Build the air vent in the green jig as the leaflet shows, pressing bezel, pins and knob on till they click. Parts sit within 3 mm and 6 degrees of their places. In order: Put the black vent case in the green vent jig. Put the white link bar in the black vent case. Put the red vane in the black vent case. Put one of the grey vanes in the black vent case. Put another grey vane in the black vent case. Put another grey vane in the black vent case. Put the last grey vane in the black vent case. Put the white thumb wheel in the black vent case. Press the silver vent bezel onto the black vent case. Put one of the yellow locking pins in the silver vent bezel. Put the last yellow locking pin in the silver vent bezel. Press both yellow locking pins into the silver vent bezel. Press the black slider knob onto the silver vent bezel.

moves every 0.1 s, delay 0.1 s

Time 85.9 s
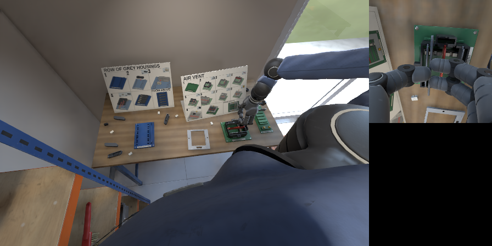C558 R584696375493600501512502401000t500489659i515509660m485509660e671556329

R494510496
R499506498
R500501498
hold
hold
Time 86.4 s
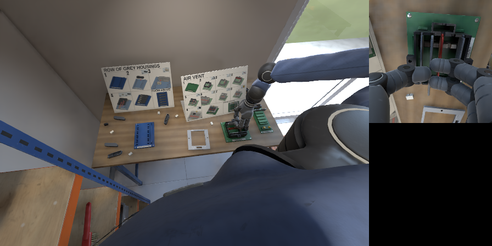C558 R582700373493600499512500401000t500489659i515509660m485509660e669556331

R499500499
R499501498
R500503498
R500503499
R499503499
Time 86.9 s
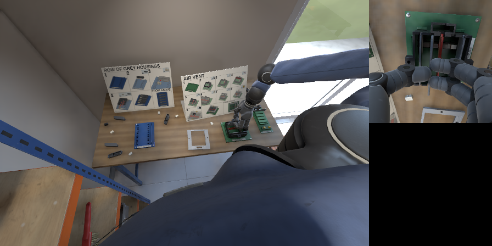C558 R582702373493600499512500401000t500489659i515509660m485509660e669557332

R499502499
R501501499
R501500499
R501500499
R501500499
